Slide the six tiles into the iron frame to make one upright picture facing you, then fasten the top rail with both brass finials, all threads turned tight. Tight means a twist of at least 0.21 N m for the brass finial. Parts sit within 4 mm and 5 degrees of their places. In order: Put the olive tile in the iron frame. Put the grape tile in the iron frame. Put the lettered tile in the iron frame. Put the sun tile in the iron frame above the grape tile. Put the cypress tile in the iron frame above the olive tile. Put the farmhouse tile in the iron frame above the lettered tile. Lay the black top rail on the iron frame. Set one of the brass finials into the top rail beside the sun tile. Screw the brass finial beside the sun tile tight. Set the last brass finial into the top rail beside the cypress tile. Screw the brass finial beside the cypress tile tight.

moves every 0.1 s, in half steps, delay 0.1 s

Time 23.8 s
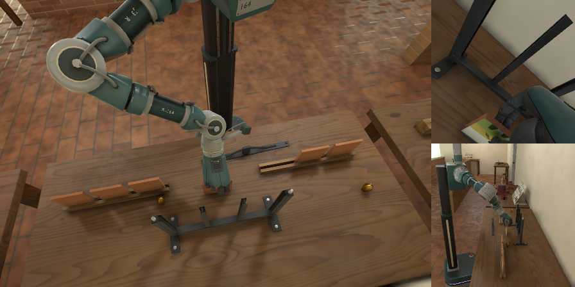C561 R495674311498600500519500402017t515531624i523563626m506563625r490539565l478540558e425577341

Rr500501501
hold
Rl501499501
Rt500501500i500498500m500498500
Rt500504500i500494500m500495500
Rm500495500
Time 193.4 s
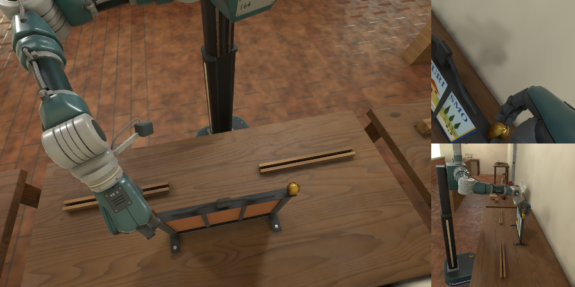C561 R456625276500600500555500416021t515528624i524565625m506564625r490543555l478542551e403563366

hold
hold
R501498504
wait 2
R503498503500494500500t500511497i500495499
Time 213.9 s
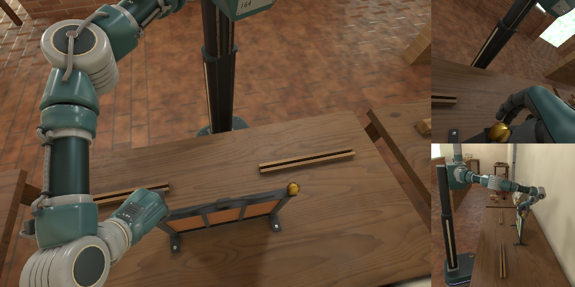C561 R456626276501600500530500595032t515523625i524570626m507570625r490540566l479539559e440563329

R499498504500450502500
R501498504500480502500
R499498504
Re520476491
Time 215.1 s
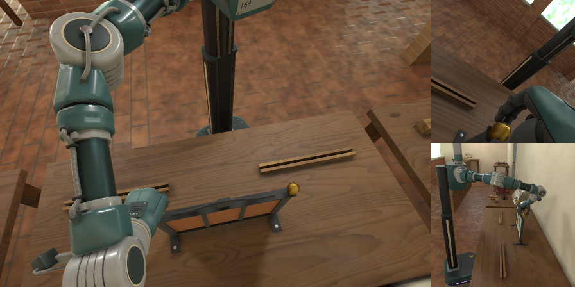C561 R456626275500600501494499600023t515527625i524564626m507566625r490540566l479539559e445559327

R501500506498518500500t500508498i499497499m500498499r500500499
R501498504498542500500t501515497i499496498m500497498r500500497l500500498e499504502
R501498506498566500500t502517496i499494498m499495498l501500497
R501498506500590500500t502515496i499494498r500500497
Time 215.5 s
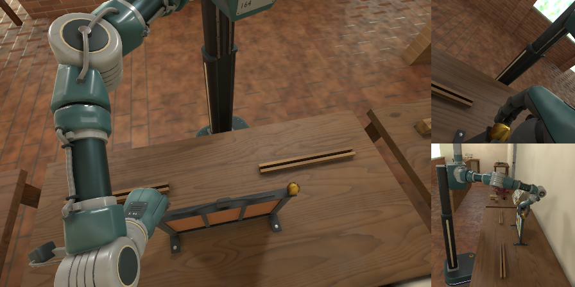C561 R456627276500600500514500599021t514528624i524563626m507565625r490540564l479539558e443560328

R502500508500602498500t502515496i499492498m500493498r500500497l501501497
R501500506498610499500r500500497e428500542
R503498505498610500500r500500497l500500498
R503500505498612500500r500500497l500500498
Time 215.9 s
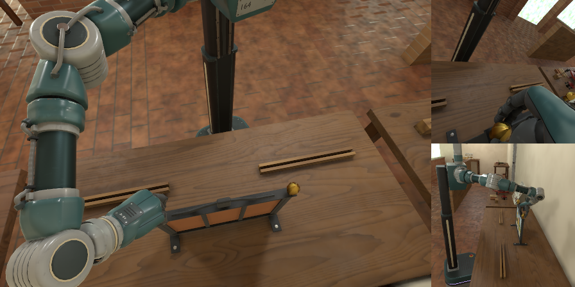C561 R456626276500600500569500573020t515528624i524563626m507565625r490540561l479540555e433560333

R503500505498612500500
R503500505498612499500
R503500503498610499500t503515496r500501498l500501498
R503500503498604500500
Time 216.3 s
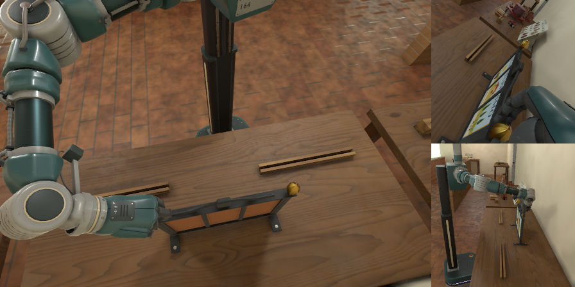C561 R456626276500600501600500504020t514528624i524562626m507565625r490540559l479540553e415561349

R503500503498598500500
R503500503498590500500t504515496r499501499l500501499
R501500504496584501500
R503500503497580503500
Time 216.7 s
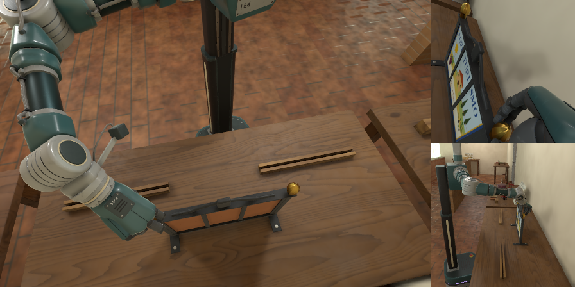C561 R456626276501600501575500434020t514528624i524562626m507565625r490541556l478541551e404565365

R503500503499580502500r500502499
R503500503498580500500
R502498501498580500500
R502498501499586502500
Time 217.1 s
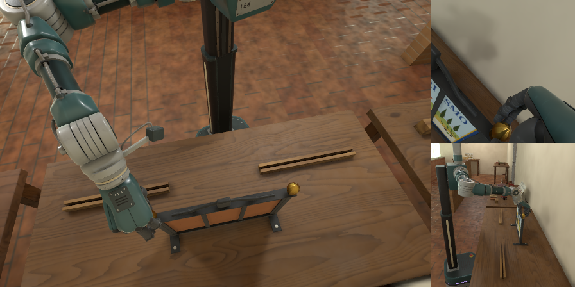C561 R456626276501600500528500404020t515528624i524563626m507565625r490543556l478542551e403565367

R502498501499592502500
R502498501499600502500
R500498502499606502500
R500498502499610504500
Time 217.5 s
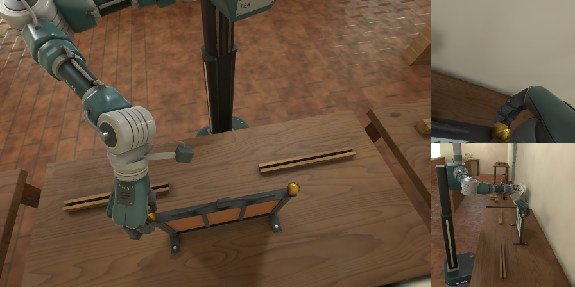C561 R456627276502600500464501407021t515528624i524563626m507565625r490543556l478542550e408564357

R500498502501612504500
R500496502500612502500
R500496502500612502500
R501496504501612504500
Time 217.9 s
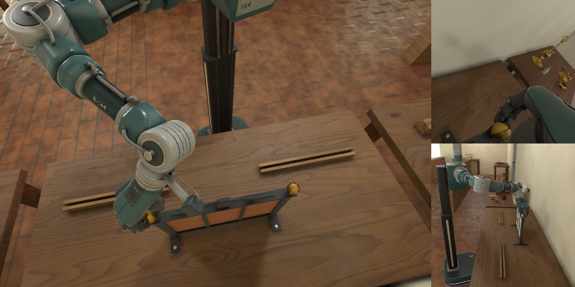C561 R456627275501600500409501458021t515528625i524563626m507565625r490543556l478542550e421563342

R501496504501612504500
R499496504500610502500
R499496504500610502500
R499496504500600502500
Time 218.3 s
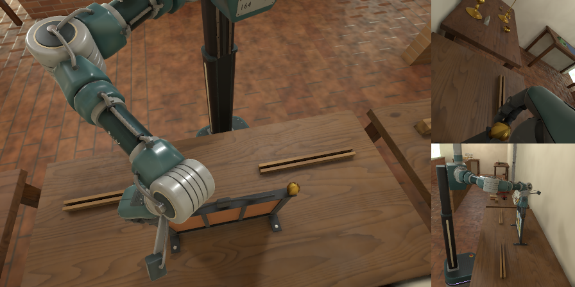C561 R456627275500600500406500534021t516528625i524563626m507565625r490543556l478542550e434566333

R501496506500584502500
R501496506498554500500
R501496504498526500500
R501496504500506500500
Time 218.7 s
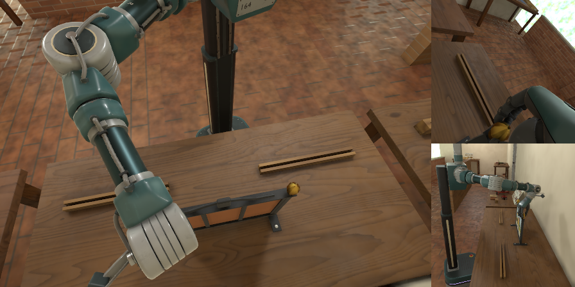C561 R456627275500600500433500574021t516528625i524563626m507565625r490543556l478542550e439564330

hold
Re511464493
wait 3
R501494504
hold
hold
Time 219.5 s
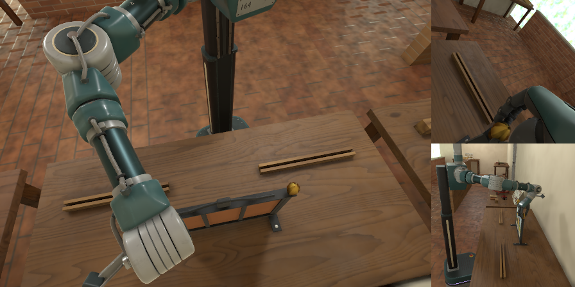C561 R456627275500600501435499576021t516528625i524563626m507565625r490543556l478542550e440564329

R501494504500496500500t502510497i499495498m499496498
R501494504500486500500t500502500i500499500m500499500
R501494504500462500500t500499500i500501500m500501500
R501496504498436500500t500499500i500501500m501502500
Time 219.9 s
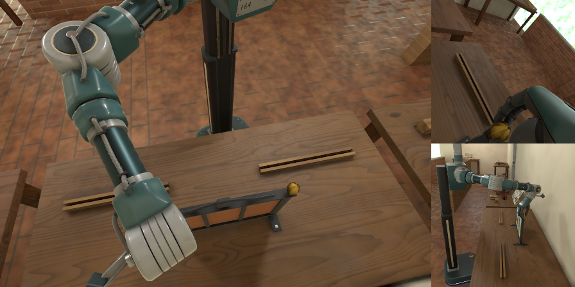C561 R456626275500600501430499571022t516527625i525564626m506565626r490543556l478542550e440563329

R500498502500412500500t500498500i500502500m500502500
R500500502500396500500t499498500i500502500m500503500e459464528
R502500501500390500500t499496500i500506500m500504500r500499502l500499501
R503498505500388500500m500502500r500496504l501498505
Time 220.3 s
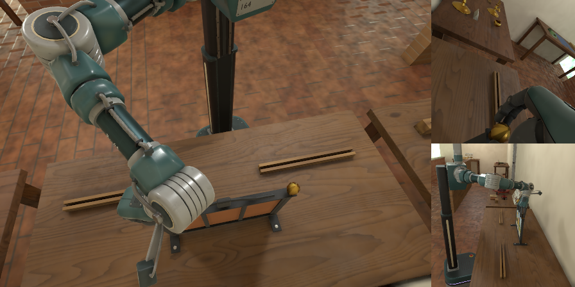C561 R456626275500600500400500507029t516524625i525567626m507569626r490543556l478541551e430558335

R501500506502388500500t499499500i499503500r500499505l500499504
R501498504502388500500r500499503l501498504
R502498501500388500500r500501504l500499504
R503498503500388498500l501499504
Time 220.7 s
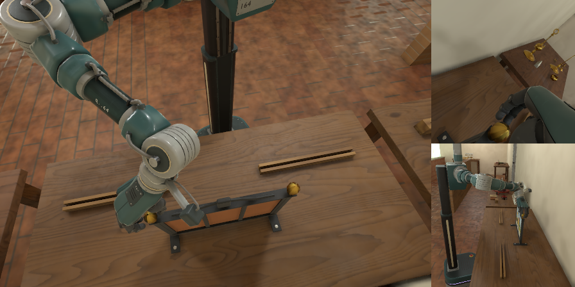C561 R456626275500600501419500442032t515523625i524570626m507570626r490541561l479539556e419559344

R503498503500388498500r500501503l500501503
R501500504500390498500r500500502l500500502
R501500504500398498500l500500501
R499498502500406498500r500499501e475518549
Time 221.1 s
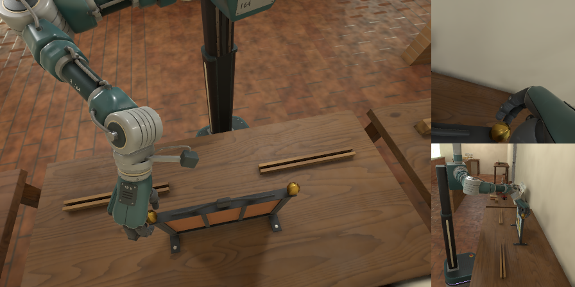C561 R456626276499600501491500400032t515523625i524570626m507570626r490541565l478539560e405564363

R499498502500412498500r500499501
R499498502500418498500
R499498502501422498500
R500498502501424498500
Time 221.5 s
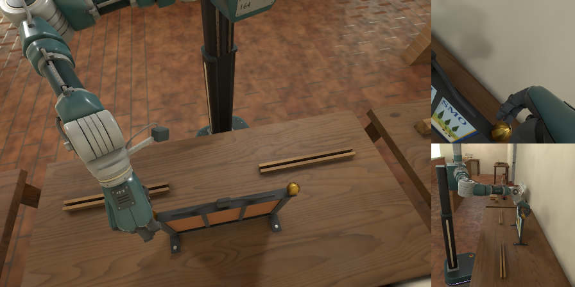C561 R456626276499600500542500409032t515523625i524570626m507570626r490540566l478539560e403566367

R500498502500422498500
R500498502500420498500
R501498504500412498500
R501496504500406500500e541482437
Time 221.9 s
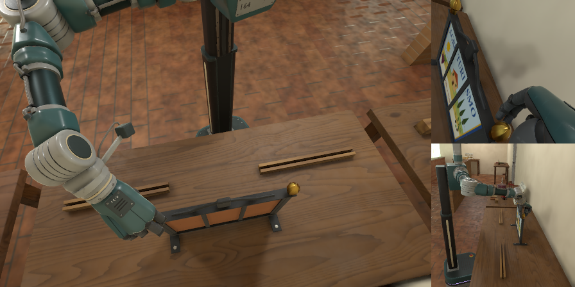C561 R456626276500600500587500451032t515523625i524570626m507570626r490540566l478539560e406564361

R501496504500400500500
R501496504500394500500
R501500504502388500500
R501498504502386500500
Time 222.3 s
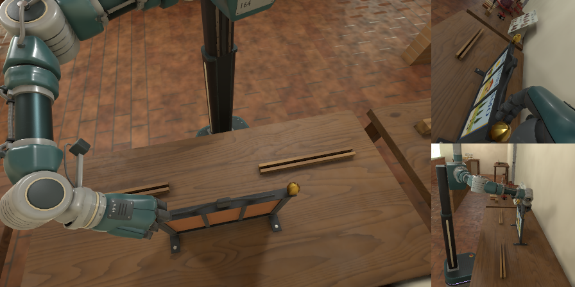C561 R456626276500600500598500521032t515523625i524570626m507570626r490540566l478539560e418562345

R501498504502386501500
R501498504500388502500
R501498506500388502500
R499498506502386501500
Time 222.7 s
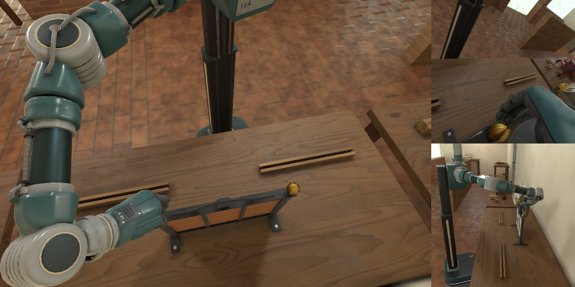C561 R456626275501600499555500584032t515523625i524570626m507570626r490540566l478539560e436564332

R499496504502394501500
R499498504501410504500
R499498504499438504500
R499498504501468504500
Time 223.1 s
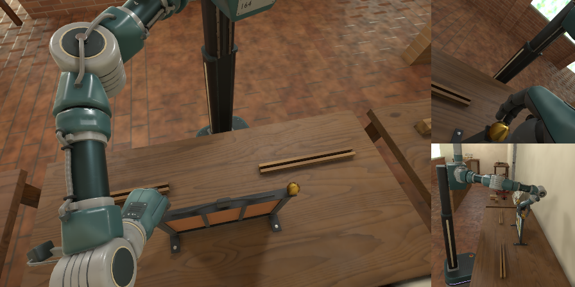C561 R456626276501600500499500600032t515523625i524570626m507570626r490540566l478539560e443563328

Re523474493
Re519474492
Re513474493
Re513474495
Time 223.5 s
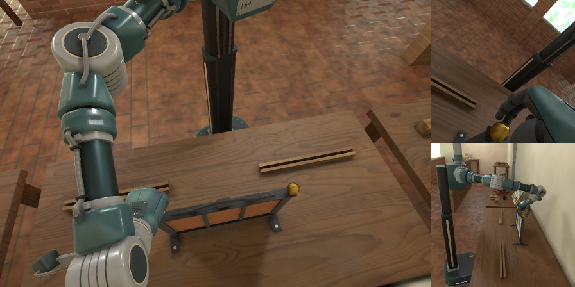C561 R456626276500600501491499600032t515523625i524570626m507570626r490540566l478539560e444563327

Re513474495
Re513474495
R501500504
Re513476495
Re513474495
R501498506
Re511474495
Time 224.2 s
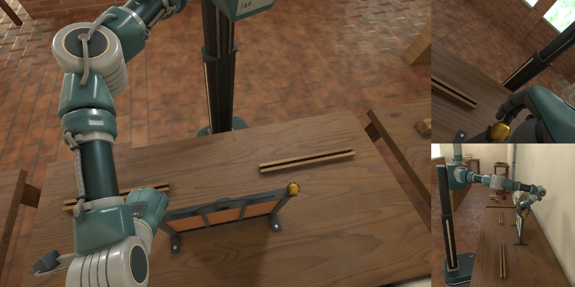C561 R456626275499600501491499600032t515523625i524570626m507570626r490540566l478539560e444563327

hold
hold
R501500504498502499500t500504500i500495500m500497500
R500500502498504500500t500507500i500493500m500494500
R499500504500506500500i500493500
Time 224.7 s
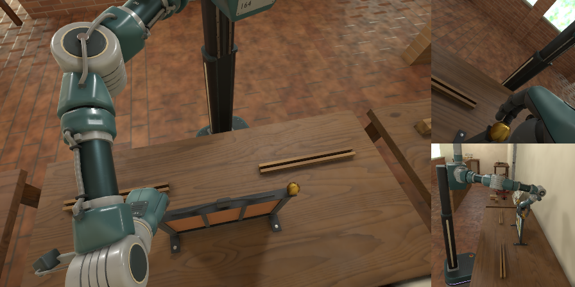C561 R456627275500600500492500600028t515525625i524568626m507568626r490540566l478539560e444563328

R501498504500506500500t500506500i500493500m500494500
R501498504500508500500t500504499i500497499m499498499
R501498504500516500500t501510497i499495498m499496498r500500499l501500499
R501500504500540500500t502515495i499493497m499493496r500500497l501500497
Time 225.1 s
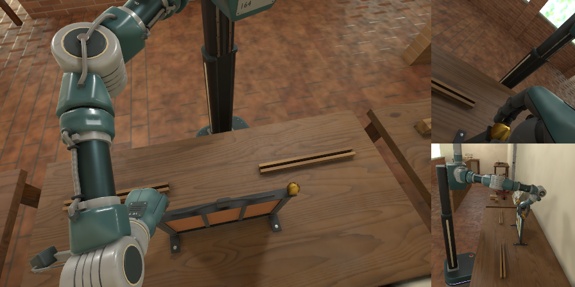C561 R456626275500600500497500600022t515527625i524563626m506566626r490540566l478539560e444563328

R501500506498566500500t502516495i498492497m500492497
R501498506498590500500r500500497l501500497e468506514
R501498506498604500500r500500497l501500497
R501498506498610500500
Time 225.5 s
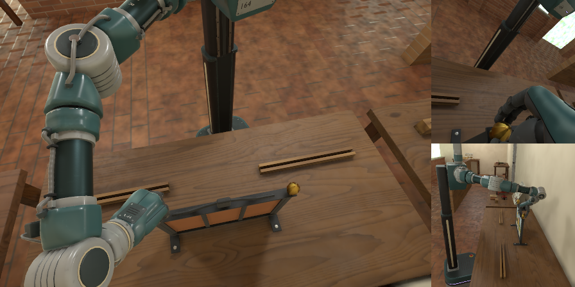C561 R456627276499600500553500585021t515529624i524563625m506565625r490540562l479539556e437565331

R501498506498612499500i499492498r500500497l500500498
R503498503498612499500e409494569
R503498503498612499500r500501497l500501498
R503500503498612500500
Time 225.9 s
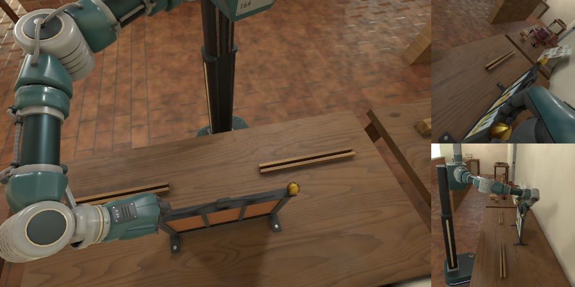C561 R456627276500600500597500523020t515529624i524563626m506565625r490540559l479539553e419564345

R503500503498610500500
R502498501498606500500r499501499l500501499
R502498501498600499500
R500500502498592499500
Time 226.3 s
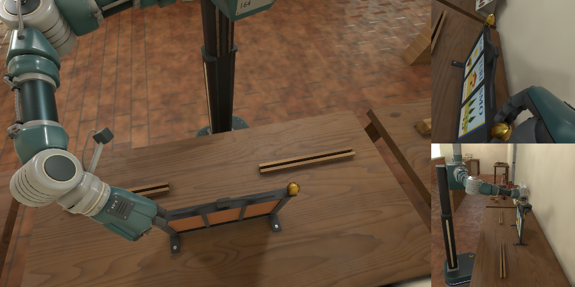C561 R456627276500600501587501451020t515528624i524563626m506565625r490541557l479541552e406564360

R500500502498584500500r500501499l500501499
R500498502500580500500
R502498501500578500500
R502498501498578500500
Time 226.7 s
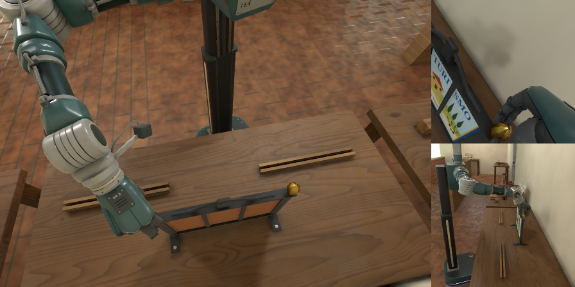C561 R456627276500600501548500412020t515528624i524563626m506565625r490542556l478542551e403563366

R500498502498578500500
R500498500498584500500
R500498500500590500500
R500498500498596500500
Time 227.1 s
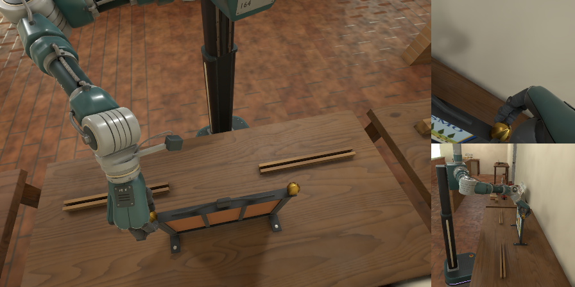C561 R456627276500600500501500400020t515528624i524563626m506565625r490542556l478542551e404563365

R500498500498604500500
R500496500500610502500
R500496500500612502500
R498496500500612502500
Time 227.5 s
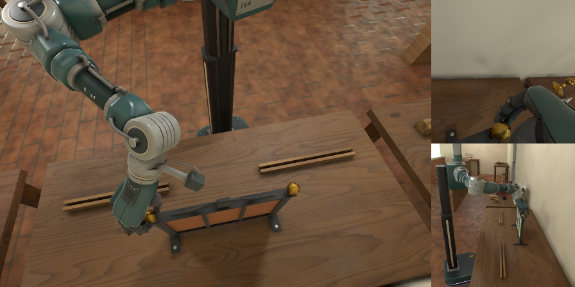C561 R456627275500600500428500431021t515528624i524562625m506564625r490542556l478542551e414566350

R499496502500614500500e571488426
R499496502500614500500
R499494502500612502500
R499496504502612501500
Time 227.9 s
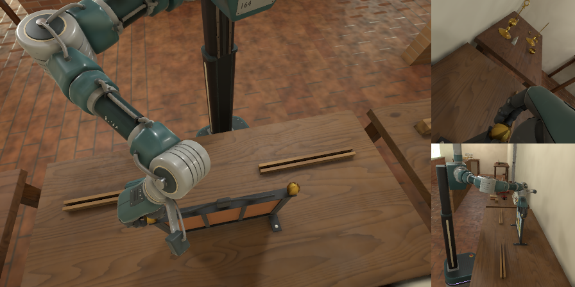C561 R456627275500600499400500492021t514528624i524562625m506564625r490542556l478542551e424564340

R499496504502612500500e564500458
R499496506500604500500e557484464
R501496506500590500500e547478472
R501496504500564500500t504516496m500494497r500501500
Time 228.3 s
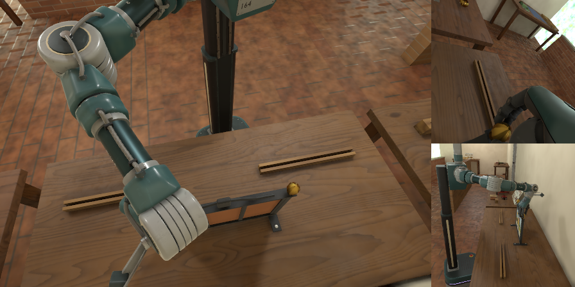C561 R456627275499600500425499567021t514528624i524562625m506564625r490542556l478542551e439563330

R501494504500532498500
hold
hold
R501496504500496500500t503512497i499495498m500495498e505492497
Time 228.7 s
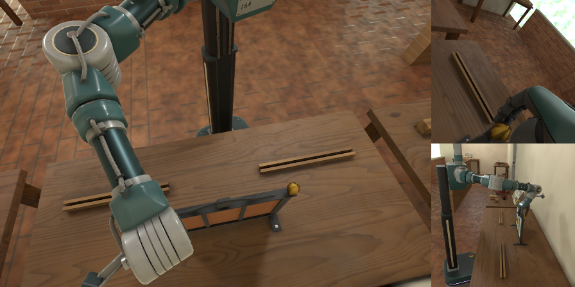C561 R456627275500600500436500576021t515528624i524562626m507565625r490543556l478542551e440563329

R501496504500486500500t501504499i500498499m500498499
R501496504500462500500t500499500i500501500m500501500
R501496504500436500500i500501500m500501500
R501496504500410500500t499498500i500502500m500502500e468476520
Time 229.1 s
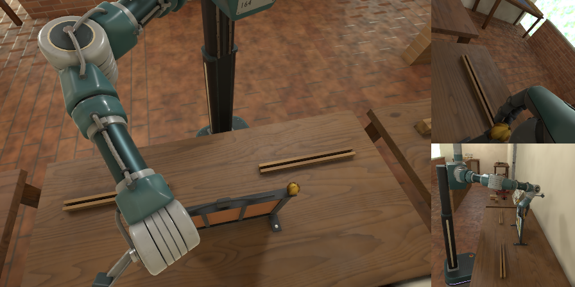C561 R455627275500600500423500564023t516526625i524563625m507566625r490543556l478542551e439562330

R503498503500396500500t499498500i500503500m500503500
R503498503500390500500t499496500i500506500m500504500r500499501l500499501
R503500503500388500500r500500503
R501500504500388500500t500499500r500498506l501498505
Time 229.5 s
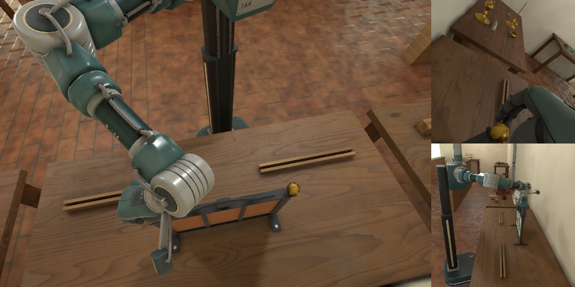C561 R456627275500600500401500488032t515523625i524569626m507570625r490542557l478541552e426559338

R503498503500388500500r500499503l501499504
R503498503500388500500i499500500r500497504l501498504
R503500503500388500500t500501500r500498503l500499504
R501500504500388500500r500499503l500500504
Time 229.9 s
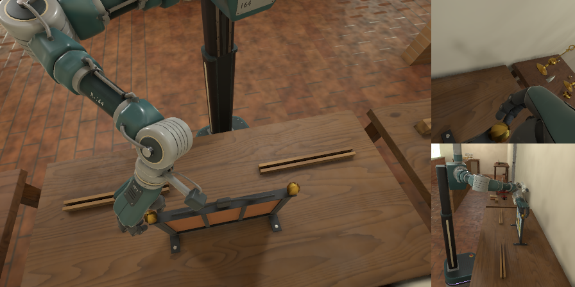C561 R456627275500600500431500427033t515523625i524570626m507570625r490540562l479539556e415561348

R501500504501390498500r500500502
R501498504500398498500
R500498502500406498500r500501502
R499498502500412498500
